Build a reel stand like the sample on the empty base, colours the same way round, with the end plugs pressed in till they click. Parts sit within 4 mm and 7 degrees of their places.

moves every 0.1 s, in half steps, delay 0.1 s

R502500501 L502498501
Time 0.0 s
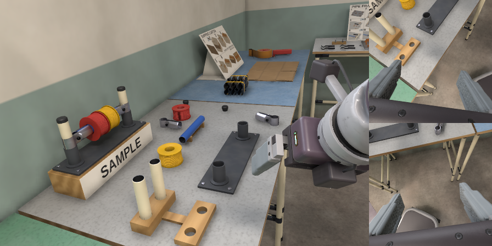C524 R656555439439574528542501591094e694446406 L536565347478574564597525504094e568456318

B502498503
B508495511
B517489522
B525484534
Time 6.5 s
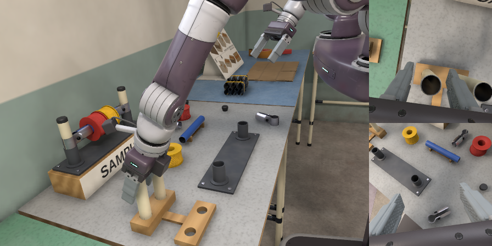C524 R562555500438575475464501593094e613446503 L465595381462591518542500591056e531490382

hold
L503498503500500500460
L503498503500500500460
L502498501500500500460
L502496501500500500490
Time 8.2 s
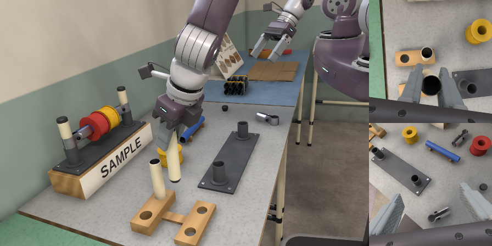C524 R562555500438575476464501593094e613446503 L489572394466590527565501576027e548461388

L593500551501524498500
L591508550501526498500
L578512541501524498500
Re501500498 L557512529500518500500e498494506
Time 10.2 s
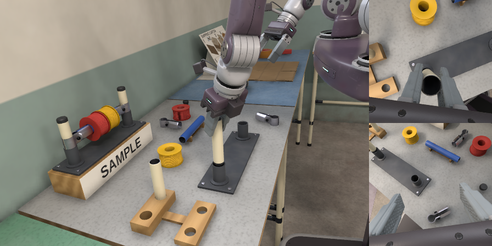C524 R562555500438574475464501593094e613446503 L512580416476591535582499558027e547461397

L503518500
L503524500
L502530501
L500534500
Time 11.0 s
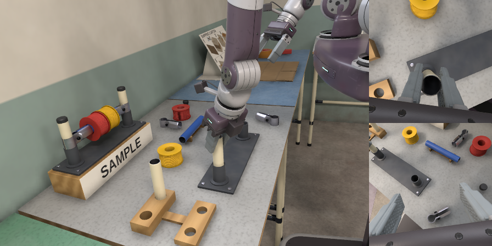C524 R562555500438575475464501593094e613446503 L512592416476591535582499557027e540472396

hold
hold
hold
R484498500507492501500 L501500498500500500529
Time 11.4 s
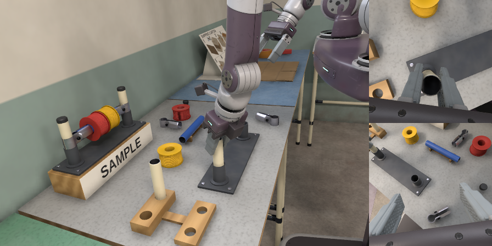C524 R562555500438574475464501593094e613446503 L512593416476591535582499558027e540472397

R466498503517482501500e480498502 L501498498
R453496503534462503500 L504482495
R449496505550442503500 L506464492
R455498504557430503500 L512442486500498500500
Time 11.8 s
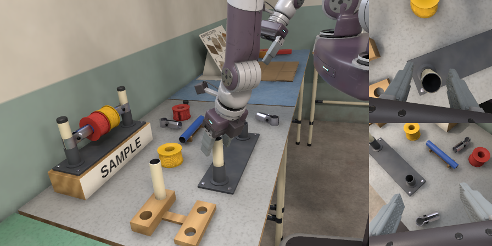C524 R553556500444580478441480578094e610445502 L513589415476591535582499558056e542469396

R459498505559426505500 L514426477500496500500
R462498505559422505500 L508418462502488501500
R459498505557420503500 L504422446502480501500
R456502505553420502500 L499434429501476498500
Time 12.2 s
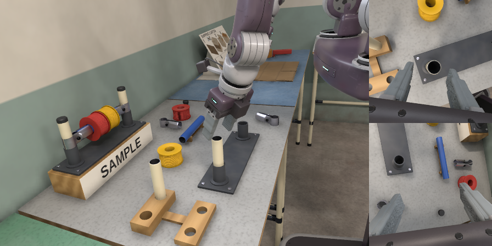C524 R544556502453587484412457521094e605445501 L514574408472590533577500564056e553456392

R455504504551420501500 L497448417500474497500
R455506504550418503500 L493466411500474497500
R452508504548418501500 L495484415498476499500
R451510506546418502500 L497498432498480499500
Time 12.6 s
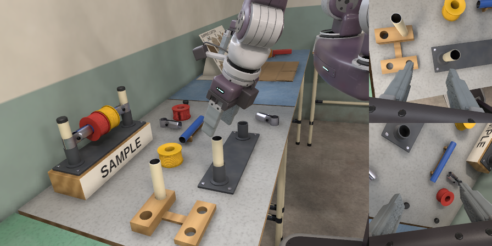C524 R534557503461592490421461453094e593446501 L512566390468590528564499577056e560451385

R451514506546416502500 L497504456498484499500
R451516506544416500500 L499502479
R449518505544414500500
R448522506543414499500
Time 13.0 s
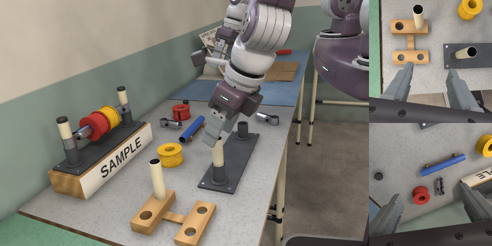C524 R523561504465594497467485407094e581449501 L511567384466591525558499581056e560452382

R449524505543414499500
R449528505544414497500
R448530506542414496500
R448534509542416496500
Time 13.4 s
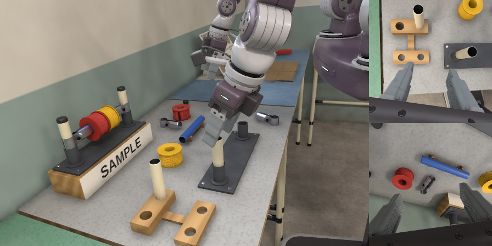C524 R512568505468595505529515406094e570456499 L512567384466591525558499581056e560452382

R448536509542414496500
R451540509544414495500
R451542509544414495500
R450544507544416495500
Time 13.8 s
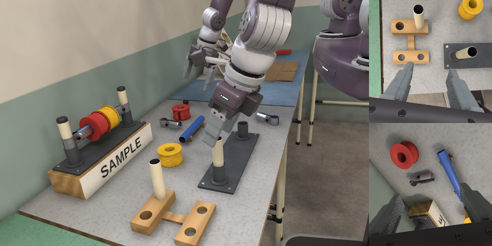C524 R501577507466593513579535449094e560466498 L512567384466591525558499581056e560452382

R448546509545416493500
R450550510546416492500
R451552509548416493500
R452554507549418491500
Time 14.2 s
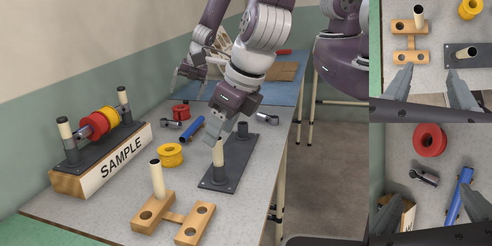C524 R490588508462590521592534517094e552479496 L511567384466591525558499581056e560452382

R454554508550420490500
R457554508550422490500
R461552506546428492500
R472540505536446494500
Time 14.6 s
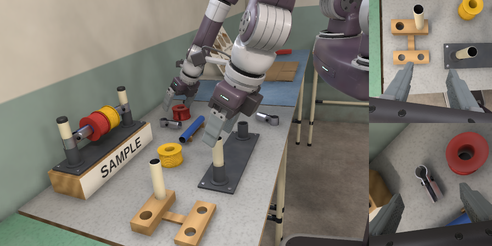C524 R480600509456586528568511573094e546494494 L511567384466591525558499581056e560452382

R482526506527464496500
R492512504514482499500
R499502504504494501500
R503498503
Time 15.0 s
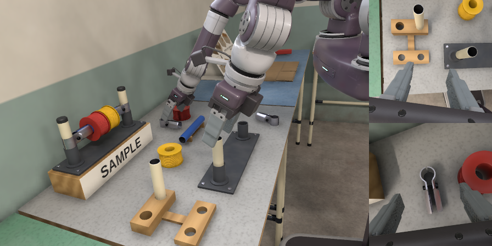C524 R477603509453583530554500584094e545499493 L512567384466591525558499581056e560452382

R503498503 L502498501
hold
hold
R503498503
R505496504
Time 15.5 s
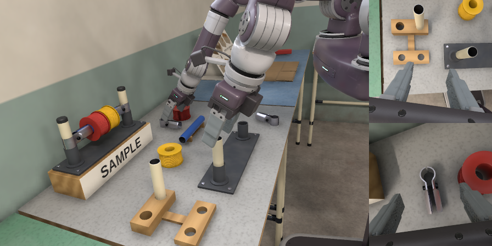C524 R477604510453583530554500584094e545499493 L511567384466591525558499581056e560452382

hold
hold
hold
R504506498500498497464
R505516497498496496500
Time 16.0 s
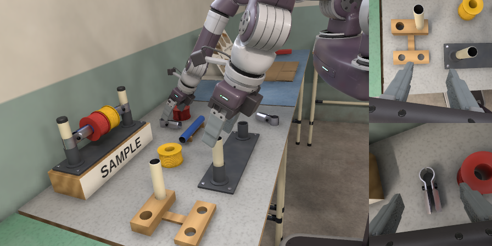C524 R478603510453583530554500584094e545499493 L511567384466591525558499581056e560452382

R505528497
R503536500498496499500
R499538502498498499500
R497538503
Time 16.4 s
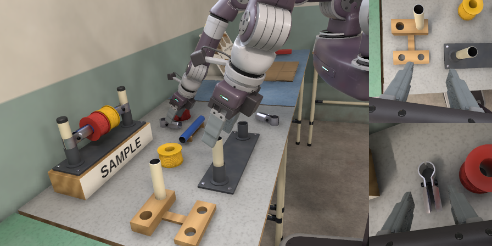C524 R478610509455584528552500585058e544505494 L511567384466591525558499581056e560452382

R499530504
R497518503
R500508503
hold
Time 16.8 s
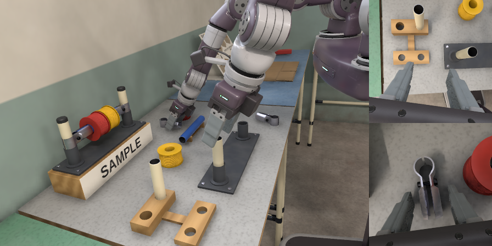C524 R477616510455585528553500585058e544510494 L511567384466591525558499581056e560452382

hold
R503498500
R503498500
hold
R502498501500500500460
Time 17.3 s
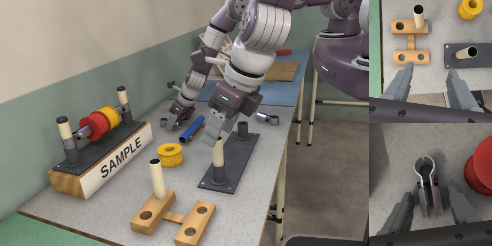C524 R477616510455585528552500585058e544510494 L511567384466591525558499581056e560452382

R503498503500500500460
R504498501500500500460
hold
R503488500500498500500
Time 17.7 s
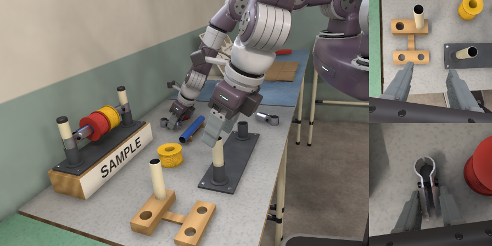C524 R477616510455585528553500585032e544510494 L511567384466591525558499581056e560452382

R504470498500496500500
R505446488498484499500
R510428469498464496500
R514420452498446493500
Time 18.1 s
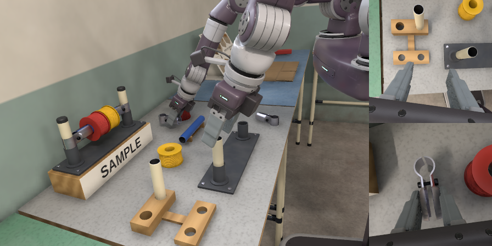C524 R477607506453585522541500591032e545500494 L511567384466591525558499581056e560452382

R520420439498438493500
R523428435498438493500
R524436434499442494500
R526440425500440497500
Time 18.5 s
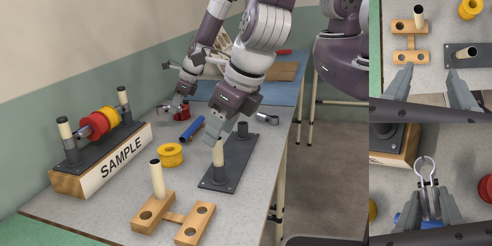C524 R481592493452588500499499600032e549485494 L511567384466591525558499581056e560452382

R529436409501434498500
R535438396501430498500
R539444387501428498500
R540454383501426498500
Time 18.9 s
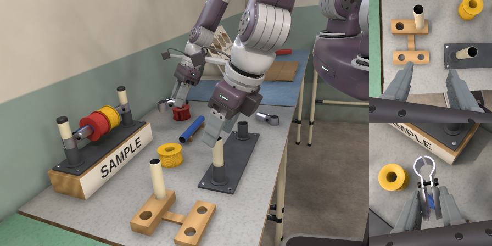C524 R486580472458588479452498588032e554474489 L511567384466591525558499581056e560452382

R541462378500424500500
R543474377497422500500
R544484375494420501500
R542496384492422501500
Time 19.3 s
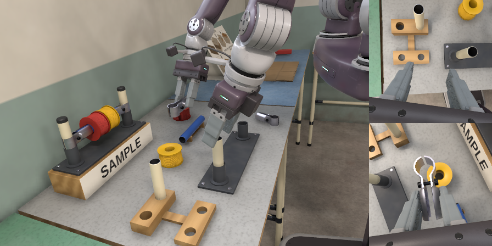C524 R494574446475588460413498550032e556473481 L511567384466591525558499581056e560452382

R538504401489426501500
R530508423489438501500
R522508448490456499500
R515506473493474499500
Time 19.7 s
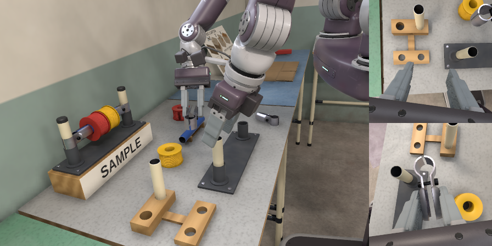C524 R500576430496586449400500508032e553481475 L511567384466591525558499581056e560452382

R508500491494488501500
hold
hold
R502498501500500500500
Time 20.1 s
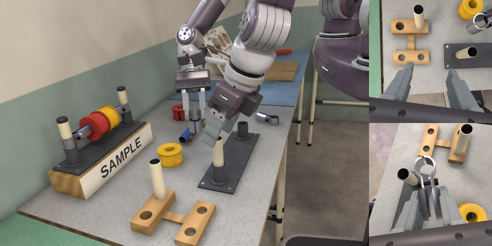C524 R501576428499584446400500503032e553483475 L511567384466591525558499581056e560452382

hold
hold
R524500496
R545504493
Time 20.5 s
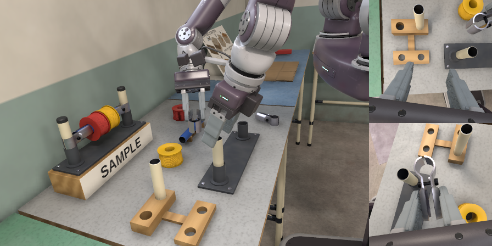C524 R502577428499585447400500503032e553482474 L511567384466591525558499581056e560452382

R559506489 L504498501
R560508487
R546512492501500498500
R527514496
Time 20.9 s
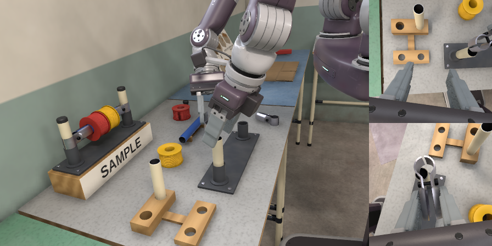C524 R513579425498585447400500503032e557478472 L512567384466591525558499581056e560452382

R510516501
R504516501
R502514501
R502512501
